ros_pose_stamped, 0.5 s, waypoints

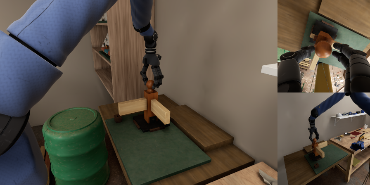R 815 25 263, -1 -1 -100, -4 -100 1, 57, tips 0 -40 177, 15 39 178, -15 39 178. Base. Camera 104 -658 606, 62 69 -38, 74 -68 -2
pose: {position: {x: 0.8151, y: 0.0250, z: 0.2631}, orientation: {x: 1.000, y: -0.018, z: -0.004, w: 0.007}}
gripper: {position: 0.0570}
thumb: {thumb_x: 0.0000, thumb_y: -0.0403, thumb_z: 0.1769}
index: {index_x: 0.0152, index_y: 0.0393, index_z: 0.1784}
middle: {middle_x: -0.0152, middle_y: 0.0391, middle_z: 0.1784}
base: {forward: 0.0000, left: 0.0000, turn_left: 0.000}

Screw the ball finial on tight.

pose: {position: {x: 0.8139, y: 0.0250, z: 0.2629}, orientation: {x: 0.915, y: 0.402, z: -0.006, w: 0.004}}
gripper: {position: 0.0471}
thumb: {thumb_x: 0.0000, thumb_y: -0.0343, thumb_z: 0.1769}
index: {index_x: 0.0152, index_y: 0.0343, index_z: 0.1784}
middle: {middle_x: -0.0152, middle_y: 0.0341, middle_z: 0.1784}
